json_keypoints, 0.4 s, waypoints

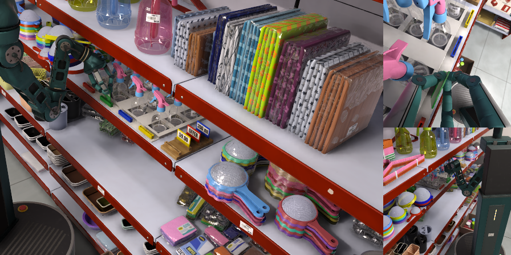R 329 281 438, 56 -16 -81, -53 -82 -21, 2, tips 0 -11 153, 7 4 152, -7 4 151. Base. Camera 940 -1126 1315, -14 82 -56, 96 25 12
{"arm": {"points": [261.4, 300.1, 535.1, 334.7, 289.9, 439.9, 323.0, 271.8, 435.4], "thumb": [0.0, -11.1, 152.9], "index": [7.1, 4.1, 151.5], "middle": [-7.4, 4.3, 151.3]}, "base": [0.0, 0.0, 0.000]}

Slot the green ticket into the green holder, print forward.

{"arm": {"points": [260.3, 293.6, 531.1, 334.1, 287.0, 436.2, 324.3, 270.1, 431.9], "thumb": [0.0, -3.3, 149.1], "index": [1.6, 1.4, 148.7], "middle": [-2.4, 1.8, 148.8]}, "base": [0.3, 0.0, 0.000]}
